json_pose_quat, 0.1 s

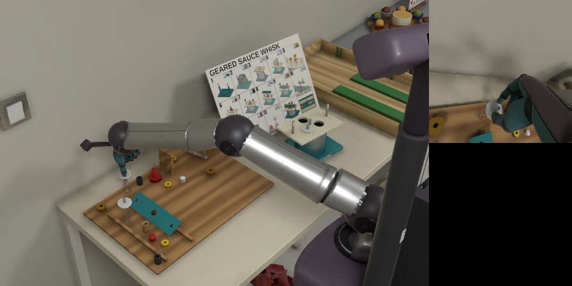R 785 177 108, -1 0 -100, 82 -57 0, 8, tips 15 30 124, 15 64 125, 7 43 74, -10 40 66, -21 39 60. Base. Camera -365 906 1248, 57 -55 -62, -70 -71 -1
{"arm": {"position": [0.785, 0.177, 0.108], "rotation": [0.001, -0.887, -0.461, 0.003], "gripper": 0.008, "thumb": [0.015, 0.030, 0.124], "index": [0.015, 0.064, 0.125], "middle": [0.007, 0.043, 0.074], "ring": [-0.010, 0.040, 0.066], "little": [-0.021, 0.039, 0.060]}, "base": [0.000, 0.000, 0.000]}

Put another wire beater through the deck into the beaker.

{"arm": {"gripper": 0.003, "thumb": [0.015, 0.034, 0.124], "index": [0.015, 0.061, 0.125]}}
